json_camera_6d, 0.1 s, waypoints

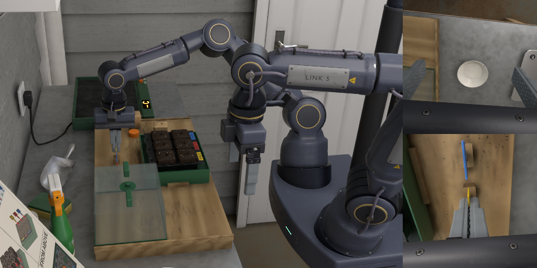R -248 38 1446, -4 88 48, -98 5 -17, 1. L 80 75 989, -4 88 48, 20 47 -86, 110. Camera 822, 4 -88 -48
{"right": {"position": [-0.248, 0.038, 1.446], "rotation": [0.177, 0.479, -0.860, -0.983, 0.051, -0.174], "gripper": 0.001}, "left": {"position": [0.080, 0.075, 0.989], "rotation": [0.979, -0.064, 0.193, 0.200, 0.473, -0.858], "gripper": 0.110}}

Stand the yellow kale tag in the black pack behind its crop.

{"right": {"position": [-0.243, 0.010, 1.427], "rotation": [0.177, 0.479, -0.860, -0.983, 0.049, -0.175], "gripper": 0.000}, "left": {"position": [0.079, 0.074, 0.989], "rotation": [0.979, -0.063, 0.193, 0.200, 0.473, -0.858], "gripper": 0.110}}
